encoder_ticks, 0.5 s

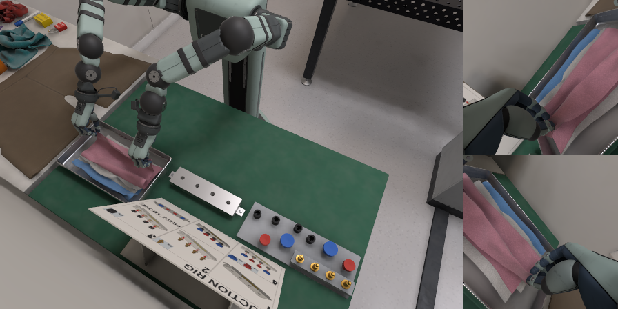R joints 121 22 50 82 46 -1 -28, 637 -155 68, 0 1 -100, 100 2 0, 0, tips 14 30 105, 18 43 104, 4 41 101, -10 40 98. L joints 122 4 46 76 46 -4 -14, 638 59 69, 1 0 -100, -100 -1 -1, 0, tips 14 -30 105, 17 -43 103, 4 -41 100, -9 -38 96. Torso joints 619. Base. Camera 869 518 802, -45 -27 -85, -51 86 -1
3428,2296,2615,2979,2576,2039,1727,0,14,30,105,18,43,104,4,41,101,-10,40,98,3439,2095,2572,2910,2569,1998,1894,0,14,-30,105,17,-43,103,4,-41,100,-9,-38,96,619,0,0,2048

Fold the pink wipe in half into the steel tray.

3425,2295,2614,2979,2578,2034,1728,0,15,34,104,17,39,102,4,40,101,-10,40,98,3437,2095,2570,2914,2570,1997,1895,0,14,-36,103,17,-38,101,4,-39,99,-9,-38,96,619,0,0,2048
